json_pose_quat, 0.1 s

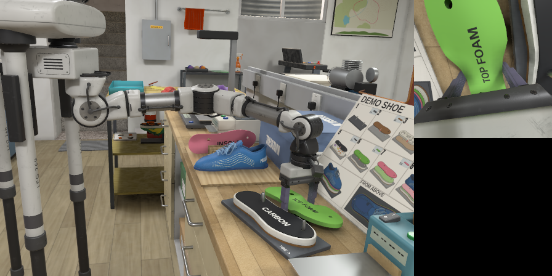R 865 -140 12, 0 0 -100, -90 -43 0, 79. Base. Camera 626 -1043 445, -2 96 -27, 100 4 4
{"arm": {"position": [0.865, -0.140, 0.012], "rotation": [0.001, -0.844, 0.536, -0.001], "gripper": 0.079}, "base": [0.000, 0.000, 0.000]}

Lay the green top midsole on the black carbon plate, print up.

{"arm": {"position": [0.864, -0.141, 0.018], "gripper": 0.076}}
